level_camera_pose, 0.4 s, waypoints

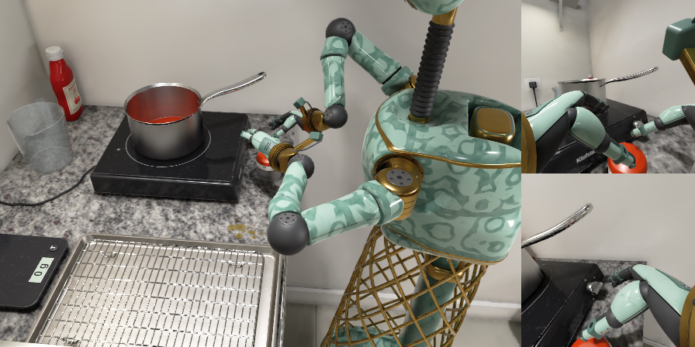R 28 721 1021, -82 57 -5, 6 17 98, 81, tips 13 -7 104, 18 86 105, 3 87 105. L 8 688 932, 3 62 79, 87 37 -32, 81, tips 13 7 104, 18 -85 106, 3 -86 105. Camera 809, 0 65 76, 100 0 0
R507680505418557495506517598081t500500500i500500500m500500500 L502672483503562579587537468081t500500500i500500500m500500500

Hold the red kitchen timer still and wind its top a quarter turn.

R505676500434574485475497597081t500500501 L505684479510538592598513484081
